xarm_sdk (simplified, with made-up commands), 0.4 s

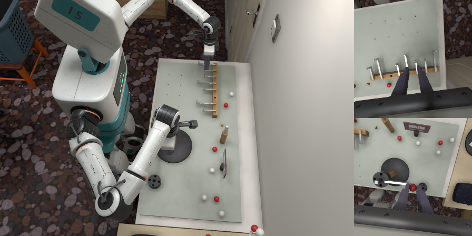R 355 -223 246, 0 1 -100, -2 -100 -1, 23. L 502 292 158, 0 0 -100, 1 100 0, 26. Base. Camera 414 -648 1235, -4 50 -87, 100 6 0
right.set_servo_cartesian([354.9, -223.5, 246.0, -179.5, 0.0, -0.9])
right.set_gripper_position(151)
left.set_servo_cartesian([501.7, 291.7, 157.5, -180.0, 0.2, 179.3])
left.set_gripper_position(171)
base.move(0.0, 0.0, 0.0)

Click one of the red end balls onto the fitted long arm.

right.set_servo_cartesian([354.9, -223.3, 244.0, -180.2, 0.0, -0.9])
right.set_gripper_position(290)
left.set_servo_cartesian([501.8, 291.8, 157.3, -180.0, 0.2, 179.3])
base.move(0.0, 0.1, 0.0)
